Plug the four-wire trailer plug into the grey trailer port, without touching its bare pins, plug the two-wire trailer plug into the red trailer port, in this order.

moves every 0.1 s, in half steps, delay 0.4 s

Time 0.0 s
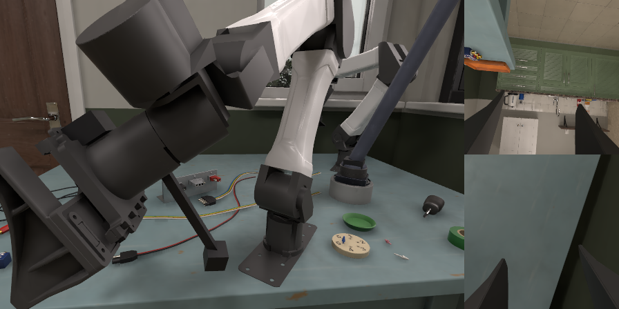C515 R561536492452588499437466569075 L459542297419557483512488402075

hold
L508506503502494497500
L517514507507484490497
L525522516510472483500
L529526531515456474495
L525530561519448464500
L516534589522440457494
L508536618524438451500
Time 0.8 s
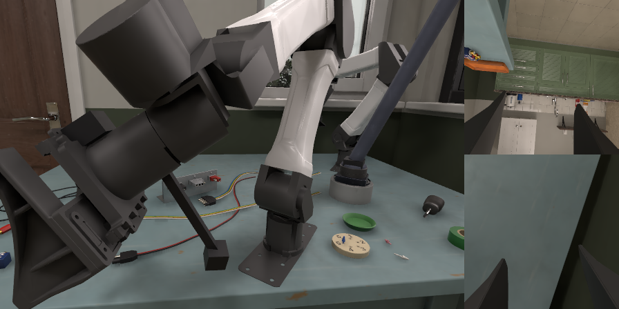C515 R561536492452588499437466569075 L460542298421558481515488402072

L494526640521440451494
L483516651520444453500
L478516661519450454494
L475518661519456454500
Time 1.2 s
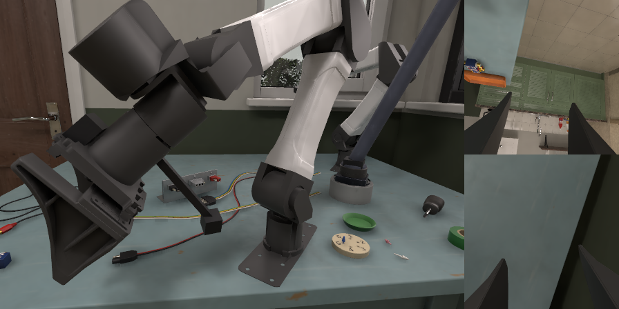C515 R561536492452588499437466569075 L459546309432570477526493404061

L469518656517464458500
L464522643516472465500
L457530625516482472497
L467542595511490481500
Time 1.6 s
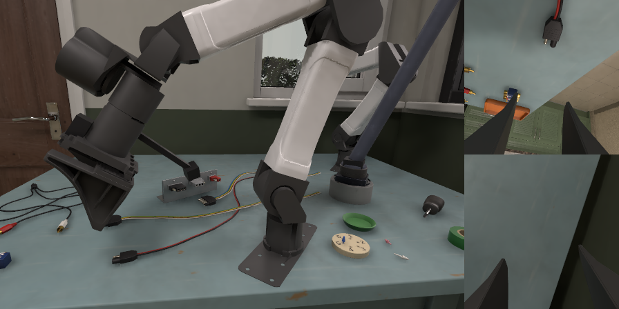C515 R561536492452588499437466569075 L452548335452585478537497407049

L481552563508496486500
L493548537504500491500
L499534519
L496522512503500500500
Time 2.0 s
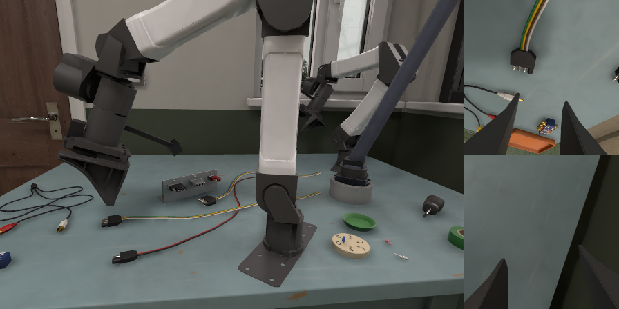C515 R561536492452588499437466569075 L443553359469594483543497410046

hold
L502516507
hold
L506516505501500496500
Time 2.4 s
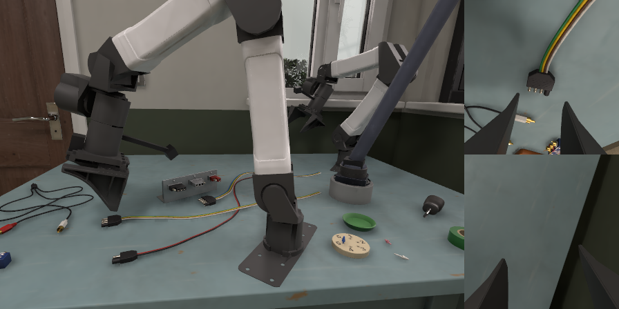C515 R561536492452588499437466569075 L443557362472595484542497410046

L500518503498500499500
L492522501498498503500
L487532500497498508500
L487546500496498509500
L494556498495500506500
L502560497493502502500
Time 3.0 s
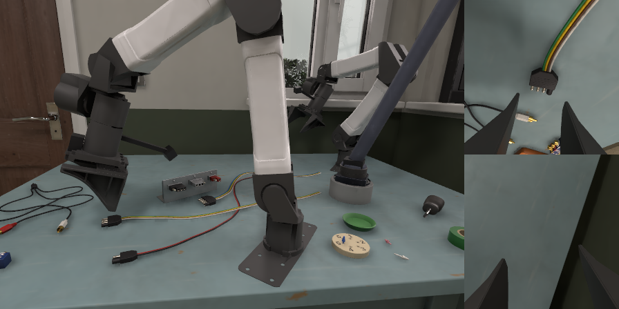C515 R561536492452588499437466569075 L442558362471594484542497410046

L506552495494502498500
L510540493495502496500
L508526493495502496500
hold
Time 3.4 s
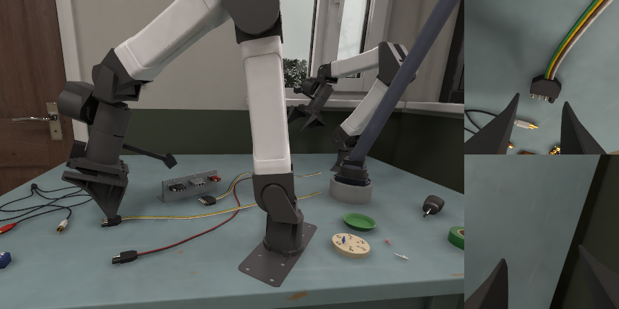C515 R561536492452588499437466569075 L442563362469594483542498410046

L506520495
hold
L506520495495500496460
L506520495495500496460
L506520495497500498460
L504520498500500497490
L504520498500500497490
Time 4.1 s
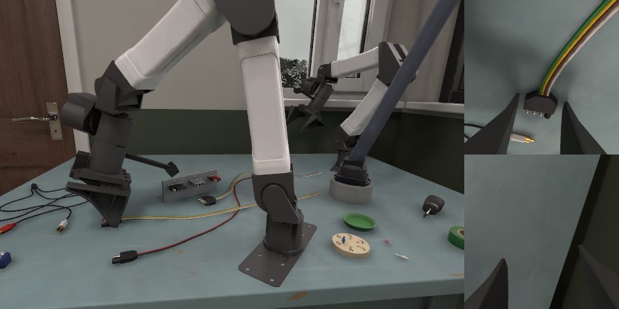C515 R561536492452588499437466569075 L443566362470594482542497409046

L504520498500502497490
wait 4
R499504504504504498500 L504498501
R494506508512506497496 L506478502500500500500
R481506506524502495500 L511464506505500496500
R459500495537496497490 L523450509510498493500
R424478471552478504500 L534434525523496492500
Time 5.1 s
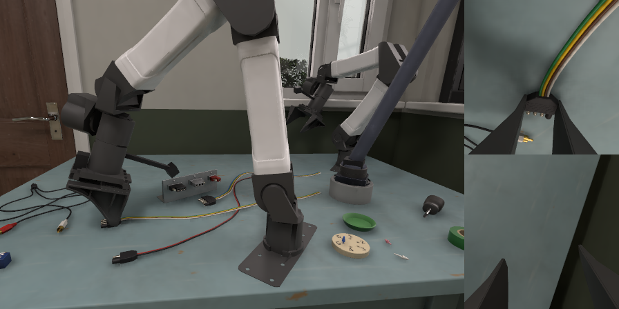C515 R561536492452588499437466569075 L443566361470594481542495409031

R390456443565462513493 L548422543539494494500
R365452407571442518500 L580422564559492491500
R349454378573428522492 L610426579575490486500
R344452355573416529500 L641432589589488484500
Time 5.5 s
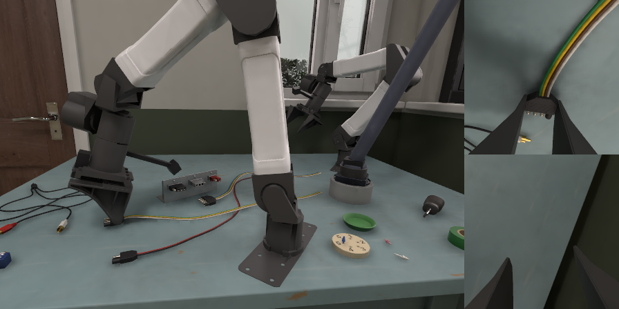C515 R556536489452588506431458559065 L445563362473595483542496409031

R346456339572410534493 L663442593597490477500
R351456328567408540500 L671446592599488477500
R357452324564406545493 L666448588597488477500
R359448321558408550500 L653454576587488480500
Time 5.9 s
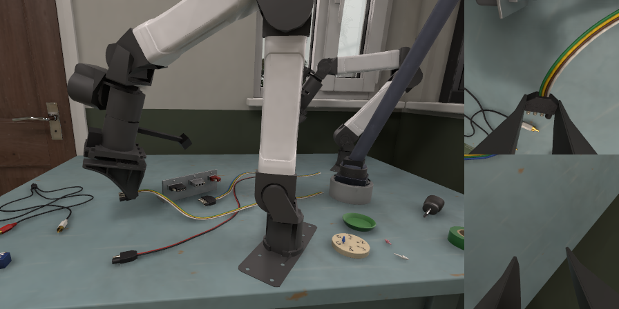C515 R539532467444583509418444510050 L455552370472596508545521413031

R361446318551410555493 L633464559575490483500
R369448311543412559500 L602476541554492488500
R376454304536414559494 L571488525536494492500
R386464311528422556500 L544496515521496495500
